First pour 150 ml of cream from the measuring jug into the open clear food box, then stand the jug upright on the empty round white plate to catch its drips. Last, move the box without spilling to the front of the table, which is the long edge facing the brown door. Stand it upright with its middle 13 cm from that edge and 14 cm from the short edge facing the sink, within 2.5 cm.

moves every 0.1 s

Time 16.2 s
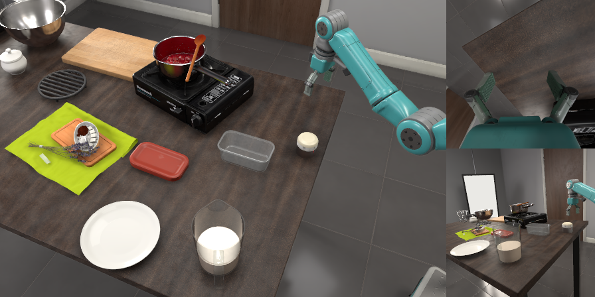C547 R580708517499600501429500430096

R501499499500500500460
R501499499500493500460
R501498499500482500460
R500498499500469500500
R500499500500458500460
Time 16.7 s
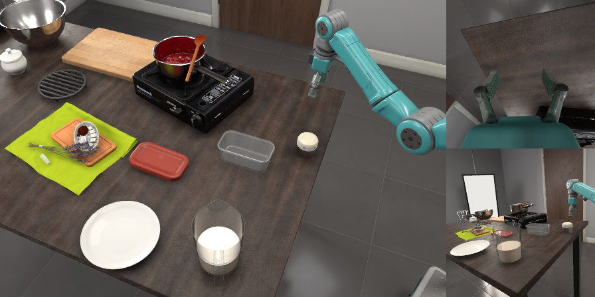C547 R579708517499600501457500410071

R501499500501452499460
R501498499501450499468
R500499499500450500500
R501499499500450500500
R501498499501450499500
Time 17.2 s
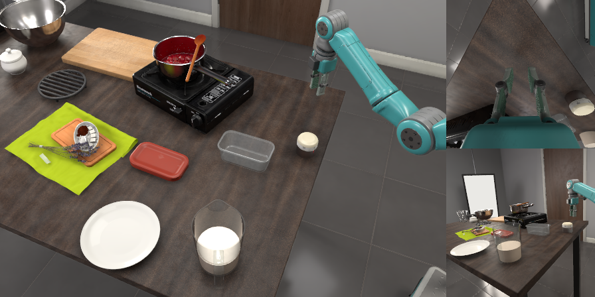C547 R580708517499600501547502412029

R500498499501449499500
R500499499500454499500
R501499499500462500500
R496497492503472501500
R489495481507482503500
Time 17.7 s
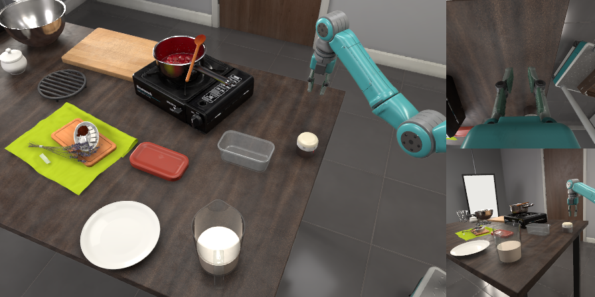C547 R578707515498600504593504464029

R483494471509487505500
R481493466509487506500
R480491463509487506500
R480490460509486505500
R481490457508486504500
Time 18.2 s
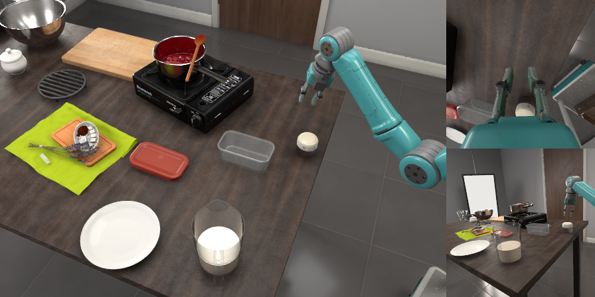C547 R567703495484597519598518490029

R483490455507486504500
R484489454506486503500
R484490454506486503500
R485491454506486503500
R486491454505486502500
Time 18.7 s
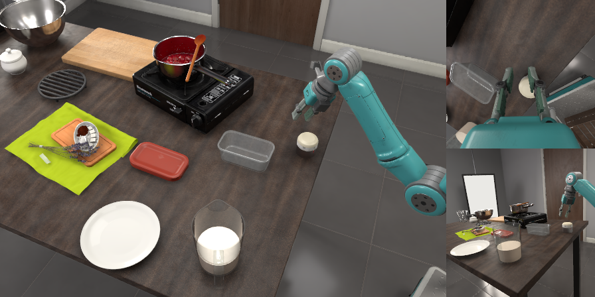C547 R559698470473593526596523519029

R486492453505486502500
R486493452505487502500
R487493453505487502500
R487494453505487502500
R488495452505486502500
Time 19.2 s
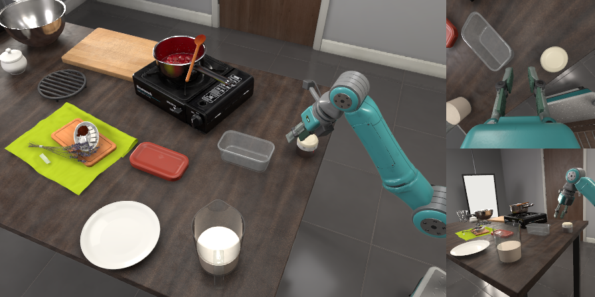C547 R551695444463589527587522544029

R488495452505486503500
R489495452504487503500
R489495452505487502500
R488496452505487502500
R488496452505487503500
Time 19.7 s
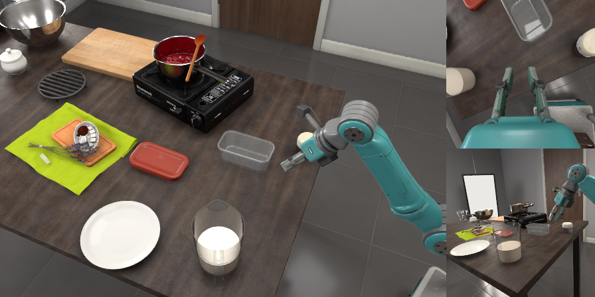C547 R544693418453584525572520566029

R489497452505487503500
R489497452505487503500
R489497452505487503500
R489497451505486503500
R488497452505486503500
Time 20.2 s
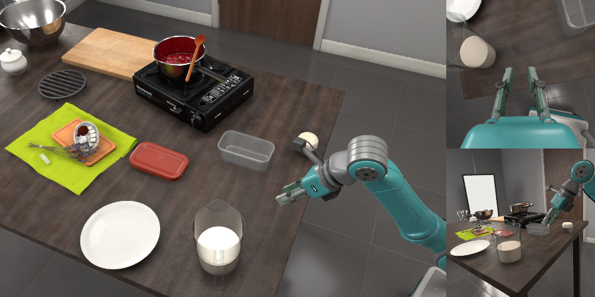C547 R538692392443579521552516584029

R486497452505486503500
R485498453505486503500
R485498453505486503500
R483497454505486503500
R480498455506485503500
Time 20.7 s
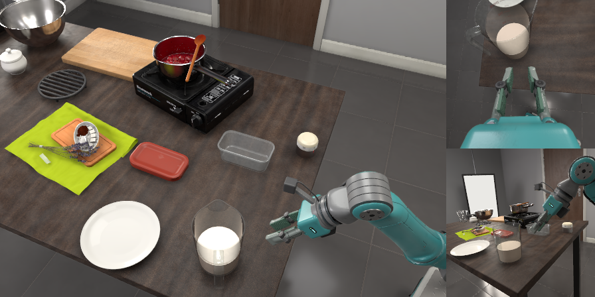C547 R529692366435575513528508596029

R476498458506485503500
R473498460506484503500
R473498466506485503500
R476499474505488503500
R481498482503491503500
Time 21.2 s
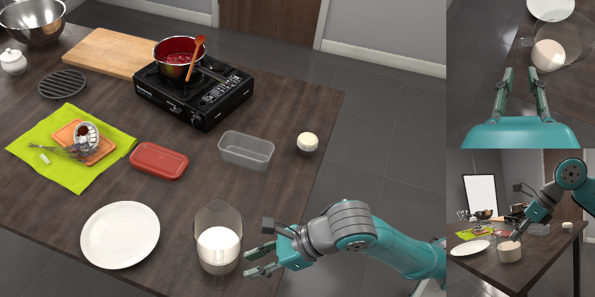C547 R515692348429570504503498600029

R488498489502494502500
R494498495501497501500
hold
R501498501500499500500
hold
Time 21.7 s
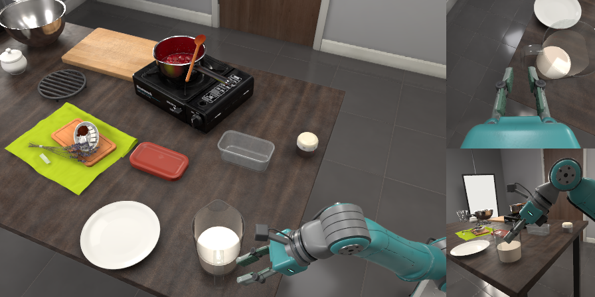C547 R512691346428570501498496600029

hold
R499501500
R496503500
R492507501
R487512502
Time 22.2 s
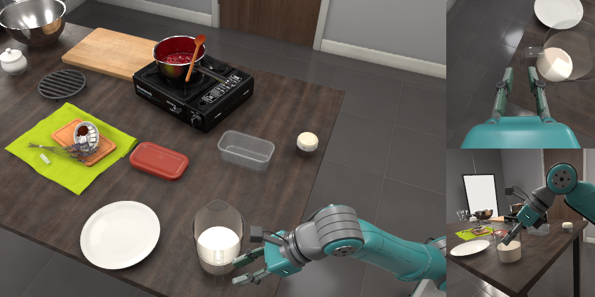C547 R509694346428570501498496600029

R484515501500500501500
R484515501
R485514501
R486513501
R488512501
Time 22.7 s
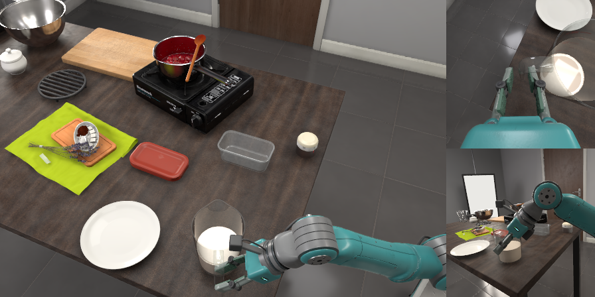C547 R500703346428569501498496600029

R489511501
R491508501
R495505501
R498502500
hold
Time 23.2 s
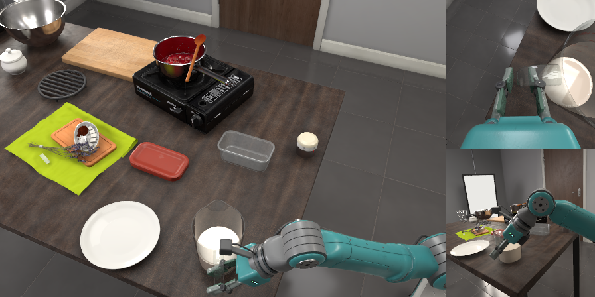C547 R496707347428569501498496600029

hold
R502498500500500500471
hold
R501498500
hold
hold
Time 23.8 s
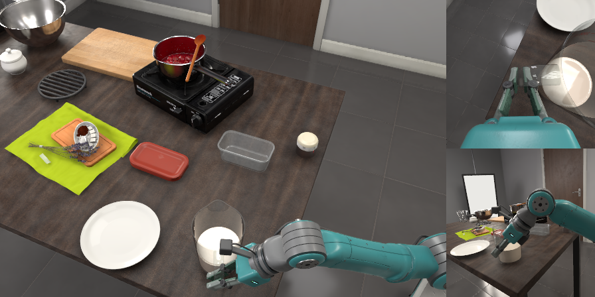C547 R496707347428569501498496600009

hold
hold
hold
hold
hold
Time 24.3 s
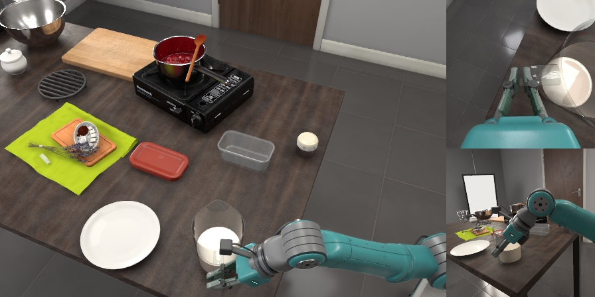C547 R496707347428569501498496600009

R502497500
R502496500
hold
hold
hold
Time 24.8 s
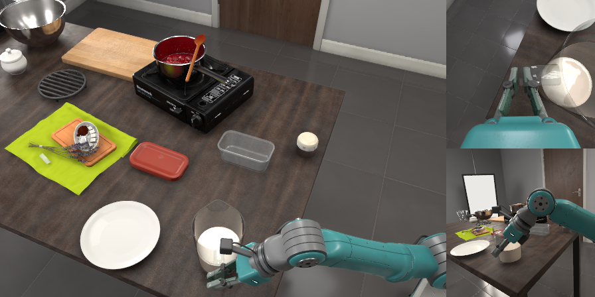C547 R496706347428569501498497600009

R501495500
R501492500
R502488500
R502484500
R501482500
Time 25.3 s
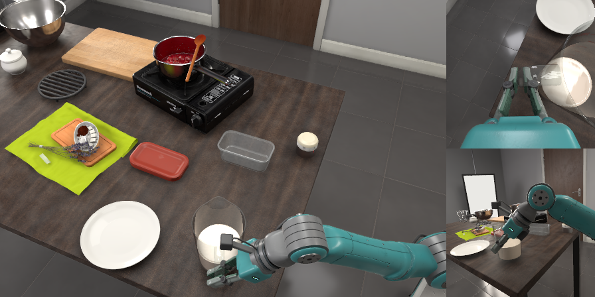C547 R496702347428569500498498600009

R501481500
R502485500
R502490500503500500500
hold
hold
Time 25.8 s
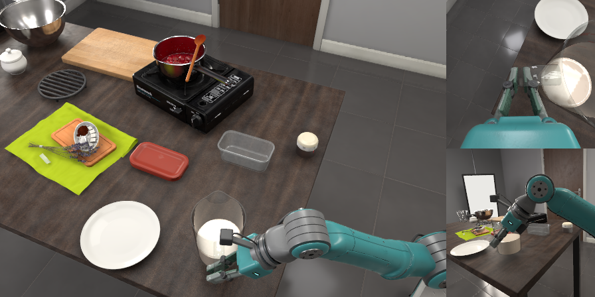C547 R496698347428570501498496600009

hold
R502496502
R502496504
R503495508
R503494513502501501500
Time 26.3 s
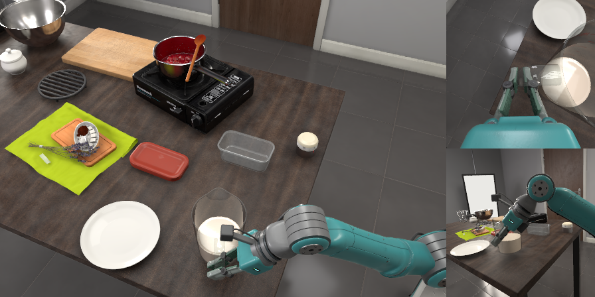C547 R497697349428569501499497600009

R504493520502502501500
R505492526501503500500
R506490533499504500500
R507489537498505500500
R508489539495505500500
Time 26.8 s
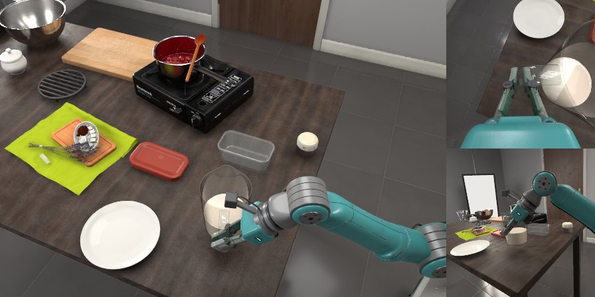C547 R499693366428569503506501600009

R507488539493506501500
R507488538490506502500
R507489536488506502500
R506490536487505502500
R506489535487505502500
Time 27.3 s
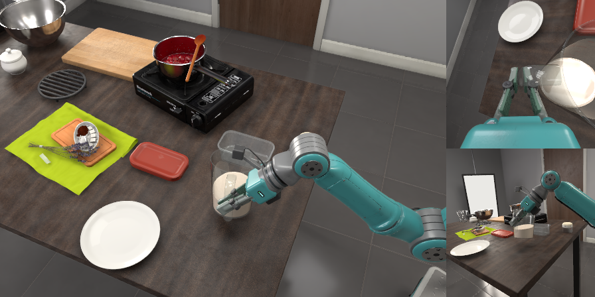C547 R502689386426567493515526595009

R506489533488504502500
R505490529489503502500
R505492524491503502500
R504493519494503502500
R503494513497501501500
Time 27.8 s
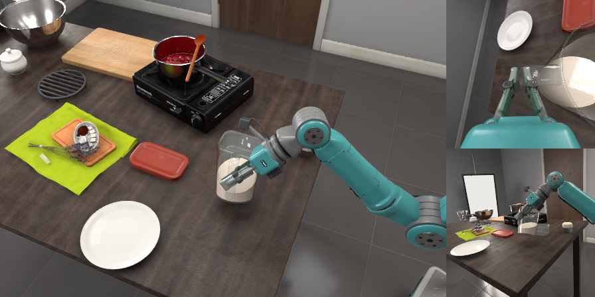C547 R504685400423562485519545587009

R503495509499500500500
R502496504500500500500
hold
hold
hold
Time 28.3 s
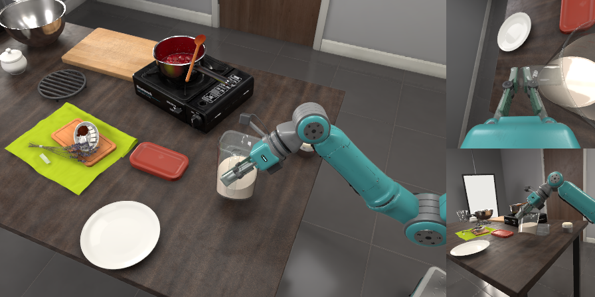C547 R504685401423562484519546587009

R502497501499500500500
R503496502498500500500
R503495505496500501500
R503493507493500502500
R505492510490500503500
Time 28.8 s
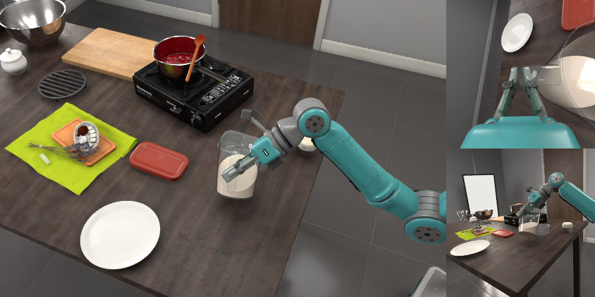C547 R505684404422558477518556581009

R506491513489501503500
R505492513488500503500
R505492513488500503500
R505493512489500502500
R504494510491500502500
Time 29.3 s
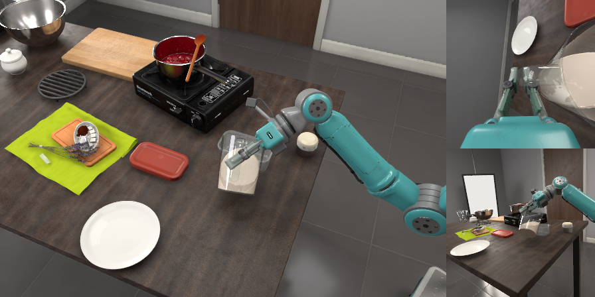C547 R507681410419547465515574565009

R503494508492500502500
R503494507493500502500
R503494507494500502500
R503494505495500501500
R502494504497501501500
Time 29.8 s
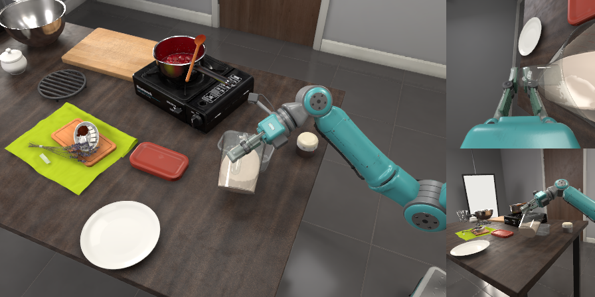C547 R507679414418539459512583555009

R502495503498501501500
R502496502498500501500
hold
R501497501499500500500
R501497501499500500500
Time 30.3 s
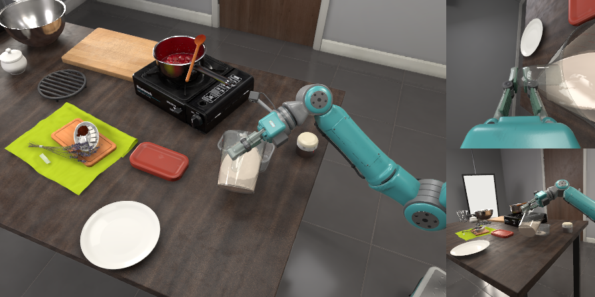C547 R508678415417537458512585551009

R502497501499500500500
R502497501499500500500
R502497501
R501496501499500500500
R501496501499500501500
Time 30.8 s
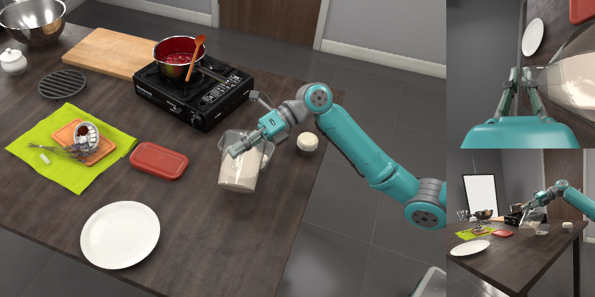C547 R508677416417535457511586549009

R501497502499500501500
R502497501
R502496501499500500500
R502496501
R502497501499500500500
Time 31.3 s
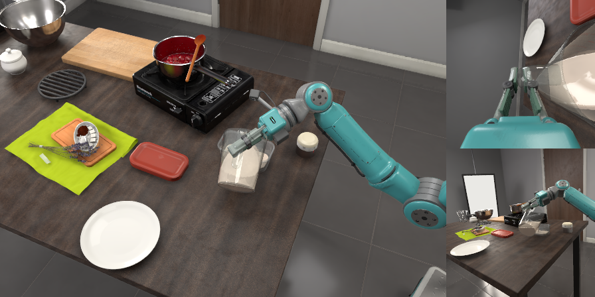C547 R508677417417534456511587547009

R501497501
R501497501499500501500
R502496501
R502497501499500500500
R501497501499500500500
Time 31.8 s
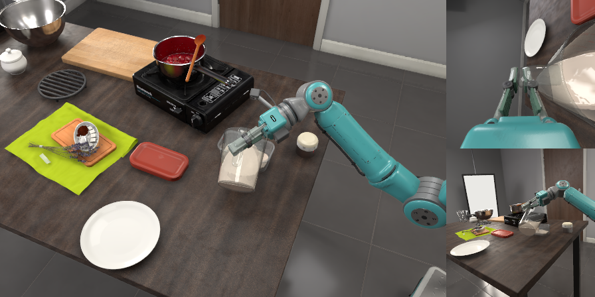C547 R508676417417532455510589545009

R501497501
R502497501499500500500
hold
R501498499501500500500
R500499497503500500500
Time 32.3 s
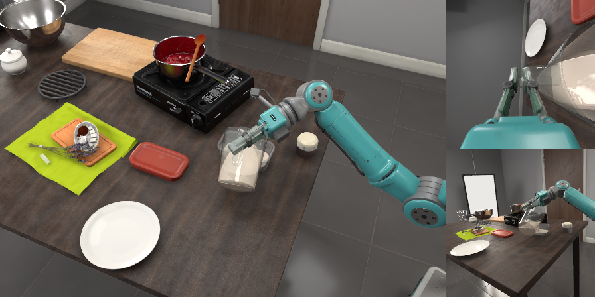C547 R508676418416532455510589545009

R500502494505500499500
R499505491508500498500
R499507488512500498500
R498508485515500497500
R497507483517500496500
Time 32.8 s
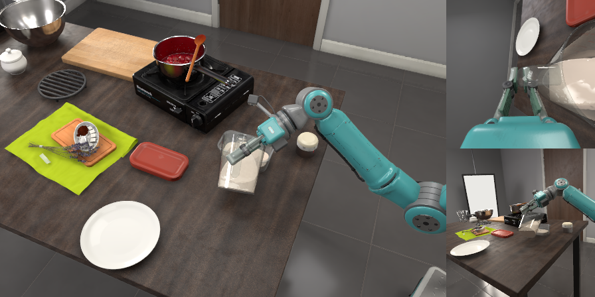C547 R507680412418544464514577562009

R497505483518500496500
R498504483518500496500
R498505483517500496500
R497506483517499496500
R497507484517499496500
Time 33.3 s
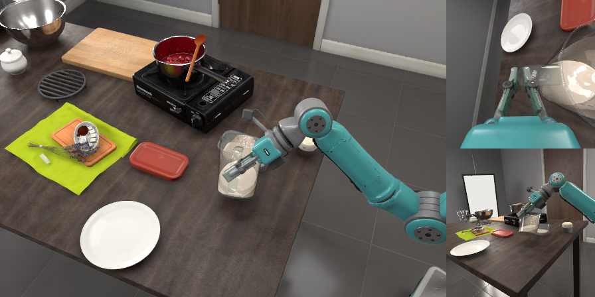C547 R505684403422560481518551584009

R498507487515500497500
R500506490513500497500
R500504493509500498500
R500502495506500499500
hold
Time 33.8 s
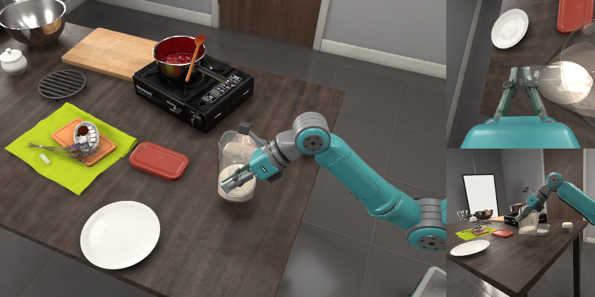C547 R504688398424565492520535592009

R502498499502500499500
R502498500
hold
hold
hold
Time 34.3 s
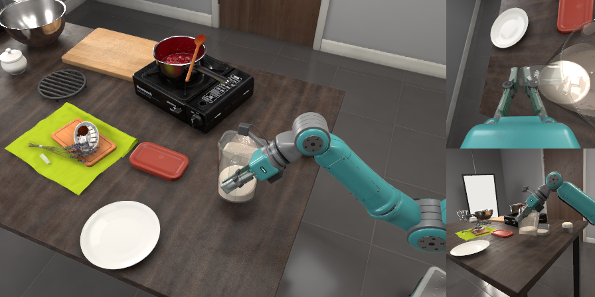C547 R504688398425566492520534592009

hold
R497498498502499500500
R493498495504498500500
R486498491506497499500
R479498487508495499500
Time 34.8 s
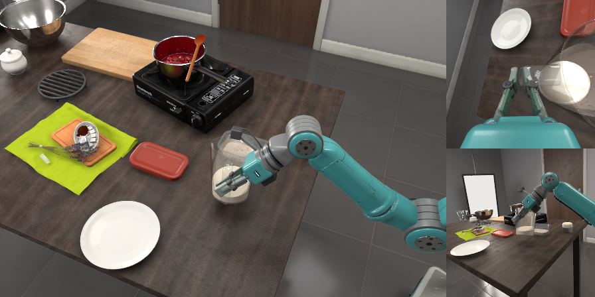C547 R499688396426566493517529594009

R472498483511493498500
R468499481514491498500
R466500478515490499500
R466500478514489500500
R464500478513488500500
